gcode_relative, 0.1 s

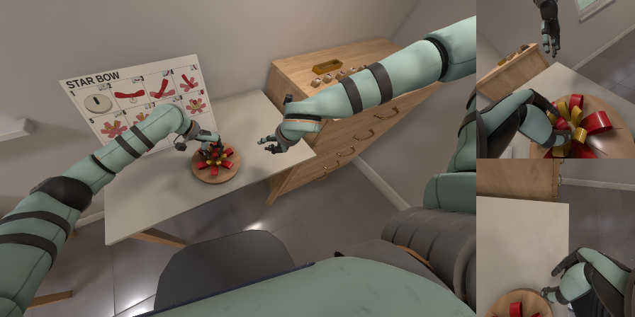R 420 -190 130, 49 56 -67, -24 -65 -72, 14, tips 13 20 105, 13 58 105, 5 36 62. L 468 -25 63, -24 -5 -97, -21 98 0, 18, tips 13 -18 104, 13 -60 106, 5 -37 60. Base. Camera 133 -19 552, 51 -15 -84, -23 -97 3

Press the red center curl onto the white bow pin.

T1 G91 G1 X0.0 Y0.0 Z0.0 A0.0 B0.0 C0.0 S14.3
T2 G91 G1 X-2.1 Y2.5 Z11.8 A-0.3 B0.6 C1.0 S18.1
